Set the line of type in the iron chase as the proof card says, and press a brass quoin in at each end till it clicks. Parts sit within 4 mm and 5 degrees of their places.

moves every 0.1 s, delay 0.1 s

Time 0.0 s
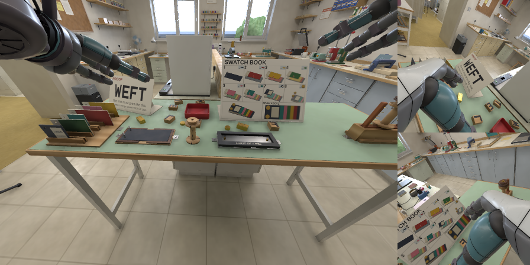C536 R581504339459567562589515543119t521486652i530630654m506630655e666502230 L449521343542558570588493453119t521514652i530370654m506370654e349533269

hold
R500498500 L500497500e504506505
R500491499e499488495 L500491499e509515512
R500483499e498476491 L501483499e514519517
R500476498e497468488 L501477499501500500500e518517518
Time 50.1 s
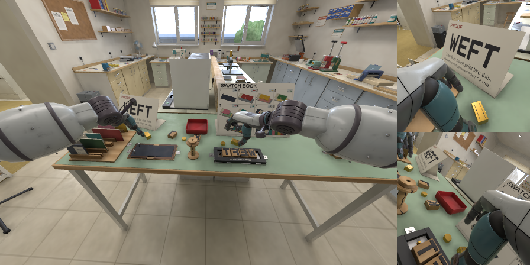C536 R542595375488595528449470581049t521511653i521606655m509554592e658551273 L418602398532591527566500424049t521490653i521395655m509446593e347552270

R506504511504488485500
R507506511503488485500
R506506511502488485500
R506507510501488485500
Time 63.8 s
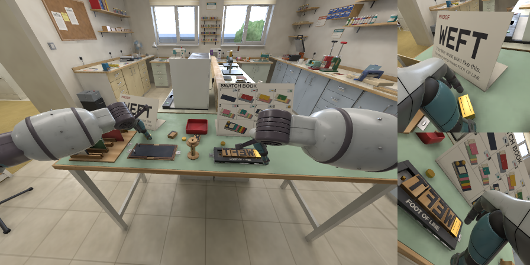C536 R567602352541591500506498600049t522510653i521605654m509554593e652549283 L425612402528593524565500424044t522486653i521398655m509446593e354557278

Le501497502
R500500500 L501501500
hold
hold
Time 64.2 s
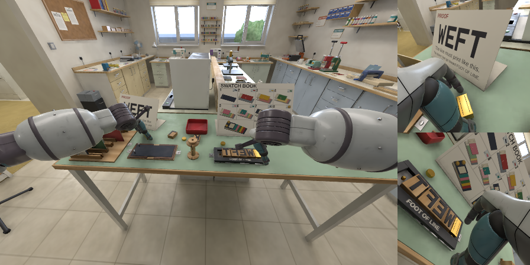C536 R567602352541591500506498600049t522510653i521605654m509554593e652549283 L425613403528593525565500424044t521486653i521398655m509446593e354556278

hold
R501497501501500501500 Lt500496500i500503500
R504494503503499502500 L499501499t500493500i500507500
R508488507507498505500 Lt500490500i500510500
R512484510511498507500 L500500499t500489500i501511500
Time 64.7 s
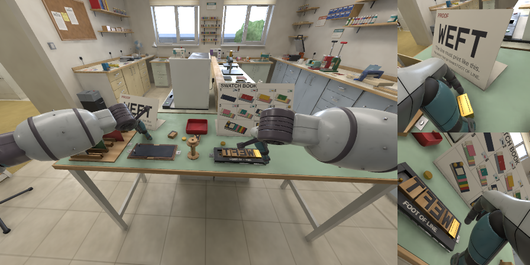C536 R568601353539592503505495600049t522510653i521605654m509554593e653549282 L425613402528593525565500424037t522482653i521403655m509446593e354556278

R518481516514497509500 L501499499t500490500i501506500
R522482521515497511500 Lt500503500i501505500
R527486528516496512500 Lt501497499i501507499m500500499
R530490532516496512500 L500499500t501490498i501514497m500501496
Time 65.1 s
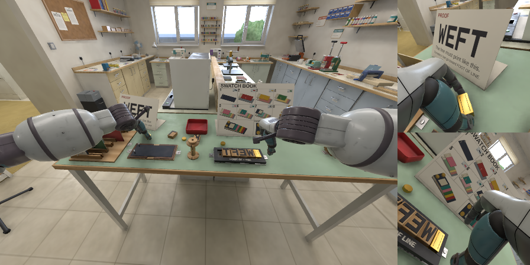C536 R575594361527594521503477597049t522510653i521605654m509554593e660547269 L425613402528593525565500424030t521477654i522409655m509446593e354556278

R531497532514497511500 L500497500t501480496i502517496
R528502529511497510500 L501493500500501500500m500500496
R521505522508498508500 L507487500500502500500t501480496i502517496m500500496
R514505515506498505500 L515482500501503501500m500500496
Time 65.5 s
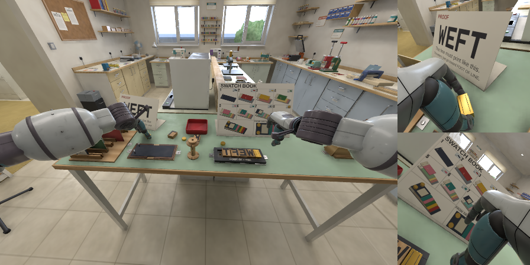C536 R585593374513592537503462592049t522510653i521605654m509554593e666546254 L425612402529593524565500424027t521476653i522411654m509446589e354556278

R506504507503499503500 L528478499501505503500m500500496
R503502503 L538478498502506505500m500500496e512491516
L548478497504508506500e516490520
L552480496505508508500t502481496m500500496e519492522
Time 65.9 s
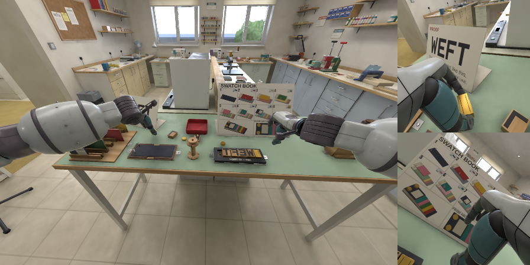C536 R588594377509591541504459591049t522510653i521605654m509554593e667546251 L437603401526593525559505419027t521476653i522411654m509446583e357553282

L555481495506508509500e523494525
L555481495507508510500e525492526
L555483494507509510500t502481497m500499498e525491525
L555482494506509509500e527491525
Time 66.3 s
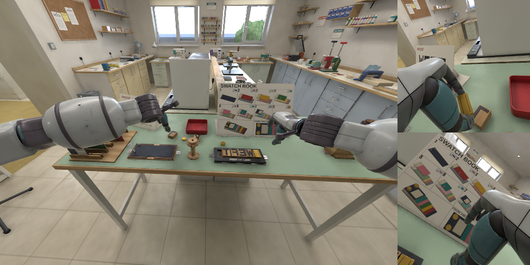C536 R588594377509591541504459591049t522510653i521605654m509554593e667546251 L458596399517594531548519414027t521476653i522411654m509446580e365551291

L555484492504509506500e528492524
L554485491503509504500e526492521
L553487489501510501500e524493518
L553490487498511499500e522495516
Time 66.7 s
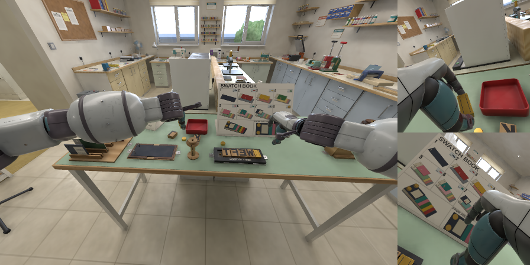C536 R588594377509591541504459591049t522510653i521605654m509554593e667546251 L480590396514593534535528411027t521476653i522411654m509445579e376547301

L551495484495512497500e521498514
L549499481493512495500e517501511
L545504476491513493500e512505507
L541511472490513492500e507509504
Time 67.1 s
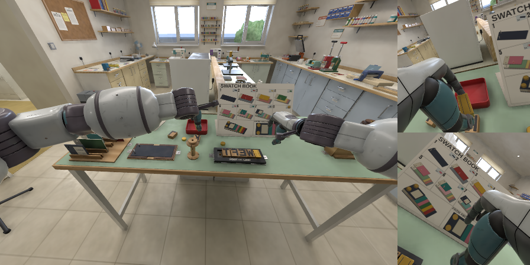C536 R588594377509591541504459591049t522510653i521605654m509554593e667546251 L501588389523594525521520404027t521476653i522411654m509445579e385546306

L536517468490513493500e505513502
L532522467491512493500e504515501
L526523468492511494500
L521524469493510495500
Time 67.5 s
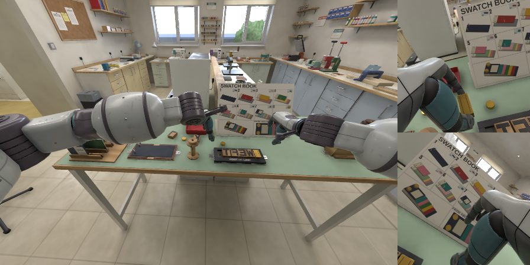C536 R588594377509591541504459591049t522510653i521605654m509554593e667546251 L516595375534594508505506400027t521476653i522411654m509445579e388550308

L515520474495508497500
L511516480497506498500
L508510487498504499500
L505506492
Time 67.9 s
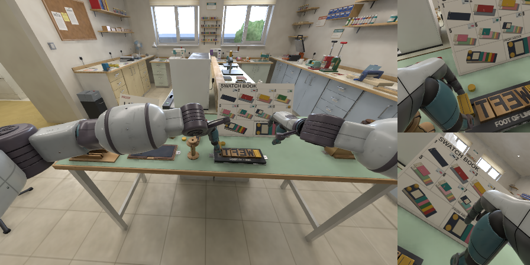C536 R588594377509591541504459591049t522510653i521605654m509554593e667546251 L522602365537593499495501400027t521476653i522411654m509445579e388556307

L502503496t503481496m500499500
L500501498500501500500
Le499496500
hold
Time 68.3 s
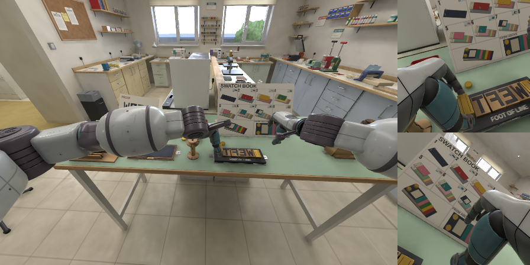C536 R588594377509591541504459591049t522510653i521605654m509554593e667546251 L523603364537593498493500400028t522476653i522411654m509444579e388557307

hold
hold
L500500501
L500501501
L500503501
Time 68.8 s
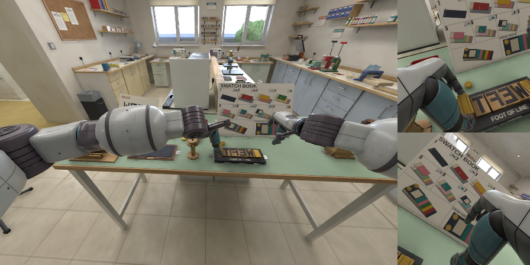C536 R588594377509591541504459591049t522510653i521605654m509554593e667546251 L523603364537593498493500400028t522476653i522411654m509444579e388556307

L501504501
L501505501500501500500
L501504500
L501504500
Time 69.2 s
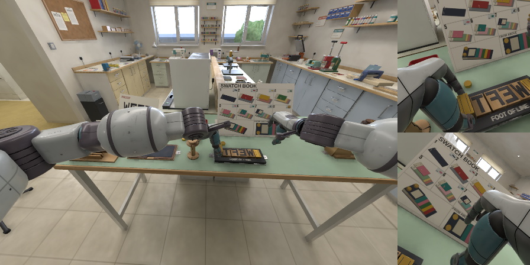C536 R588594377509591541504459591049t522510653i521605654m509554593e667546251 L523605364537593497492500400028t522476653i522411654m509444579e388557307

L503503500
L504503500
L505502500
L504502500
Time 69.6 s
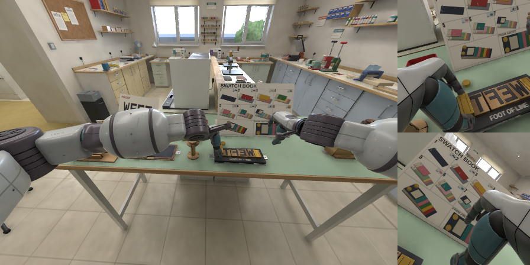C536 R588594377509591541504459591049t522510653i521605654m509554593e667546251 L524607364537593497492500400028t522476653i522411654m509444579e389559308

L503503500
L502503499
L501504499
L500504500
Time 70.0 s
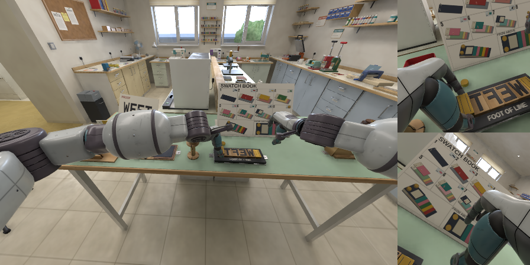C536 R588594377509591541504459591049t522510653i521605654m509554593e667546251 L525608364537593497492500400028t522476653i522411654m509444579e390560308

L500504500
L500502500
hold
hold
L500501500t500491499i501509499
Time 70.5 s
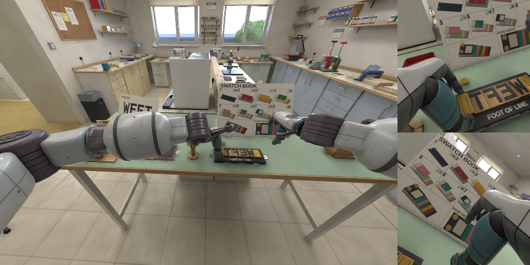C536 R588594377509591541504459591049t522510653i521605654m509554593e667546251 L525609364537593497492500400028t522476653i522411654m509444579e390561308

Lt500501500i500501500
Li500499500
Lt500501500
Lt500501500
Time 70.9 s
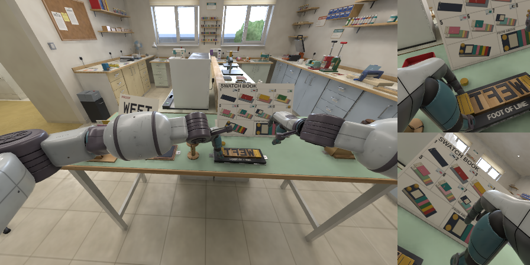C536 R588594377509591541504459591049t522510653i521605654m509554593e667546251 L525609364537593497492500400030t523477653i522409655m509444579e390561308

Li500499500
Lt500505500i500495500m500500501
L500498500t499506500i499493500m500501506
L500491500t498506500i499493500m500502509e499492501
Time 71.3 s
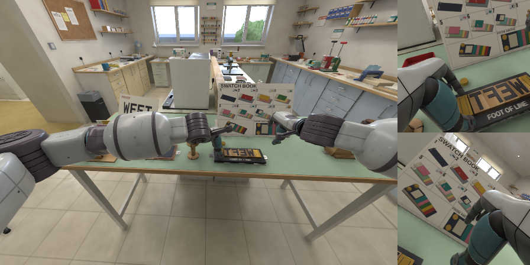C536 R588594377509591541504459591049t522510653i521605654m509554593e667546251 L525609364537593497492500400033t523479653i522406655m509444579e390561308

L500484500t499503500m500502509e500487502
L500484497t499500500i500499500m500500507
L499489493t500498500i500501500m500499505
L498495484
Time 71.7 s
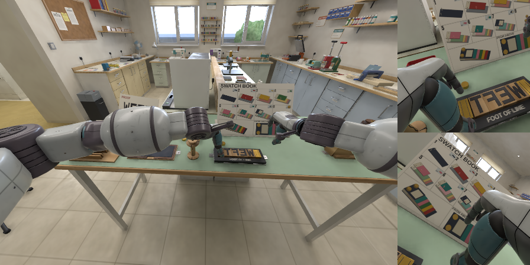C536 R588594377509591541504459591049t522510653i521605654m509554593e667546251 L525604363537593497492500400039t521483653i521401655m509446590e390557308

L497498478m500500502
L498503478
L499508484
L499513492e498505498
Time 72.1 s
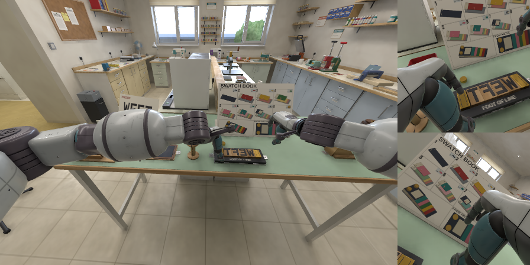C536 R588594377509591541504459591049t522510653i521605654m509554593e667546251 L524604356538593498492501400037t521481653i521402655m509446593e388558307

L500515498e500505499
L500515501e500506499
L500517499
L500517499
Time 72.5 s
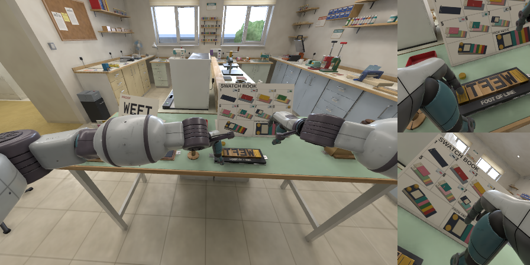C536 R588594377509591541504459591049t522510653i521605654m509554593e667546252 L524607355538592499493502400036t521481653i522404654m509446593e387560307

L500514500
L501503501
L501492501
L501490501
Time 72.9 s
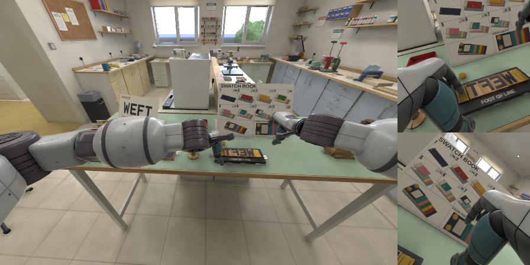C536 R588594377509591541504459591049t522510653i521605654m509554593e667546252 L524607354538593500492503400037t521481653i522403654m509446593e387561306

L500492500
hold
hold
hold
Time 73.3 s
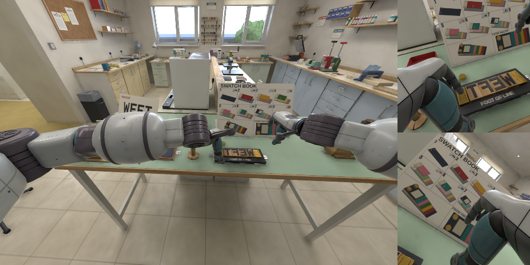C536 R588594377509591541504459591049t522510653i521605654m509554593e667546251 L524605354537593497492500400037t521481653i521402655m509446593e387559307

L500497501t500504500i500496500e500494501
L499492500t500507500i500493500
L497481499501499500500t500508500i500493500
L494473498502499500500t500505500
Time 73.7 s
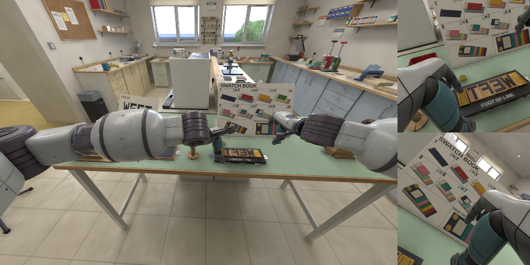C536 R588594377509591541504459591049t522510653i521605654m509554593e667546251 L524602354537593497492500400044t521486653i521397655m509446593e387557307

L488463498e490478496
L483459497e485473493
L479460498e482474490
L478468497498501500500
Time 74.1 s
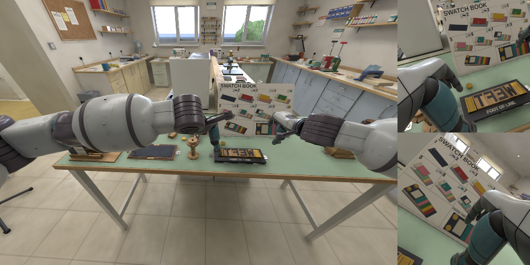C536 R588594377509591541504459591049t522510653i521605654m509554593e667546251 L519588353538593500493502400048t522489653i521395655m509446593e383550305

L482478498
L487487499498500500500
L493495500
L498498500499500500500
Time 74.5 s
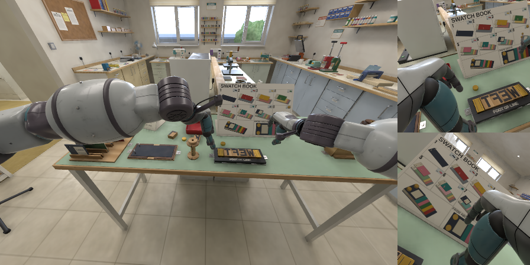C536 R588594377509591541504459591049t522510653i521605654m509554593e667546251 L512580353538593498493500400049t522489653i521395655m509446593e377544301

L500500500
hold
hold
hold
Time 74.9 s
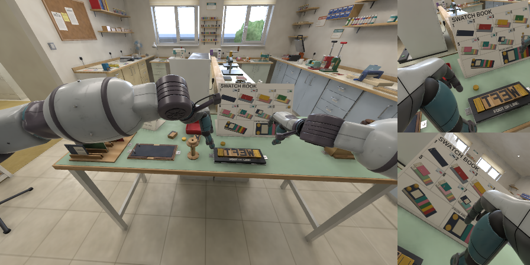C536 R588594377509591541504459591049t522510653i521605654m509554593e667546251 L512580353538593497493500400049t522489653i521395655m509446593e376544301

hold
hold
hold
hold
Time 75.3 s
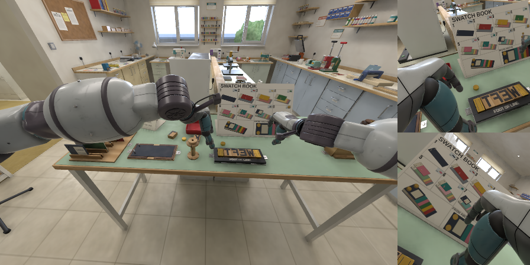C536 R588594377509591541504459591049t522510653i521605654m509554593e667546251 L512580353538593497493500400049t522489653i521395655m509446593e376544301

done
